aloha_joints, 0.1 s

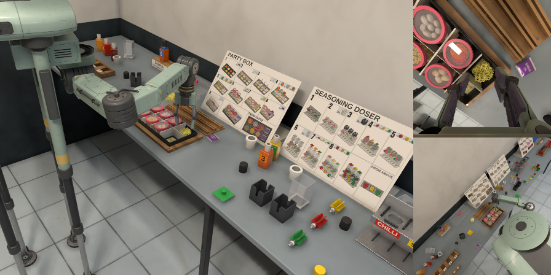R joints 88 95 -82 122 -82 94 -22, 588 -181 73, 0 0 -100, 84 -55 0, 53. Torso joints 616. Base. Camera 18 -1269 819, 44 71 -55, 87 -49 7
[1.535, 1.657, -1.439, 2.133, -1.427, 1.636, -0.381, 0.44, 0.616, 0.000, 0.000, 0.000]

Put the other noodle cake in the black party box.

[1.452, 1.681, -1.392, 2.140, -1.382, 1.661, -0.275, 0.51, 0.617, 0.000, 0.000, 0.000]
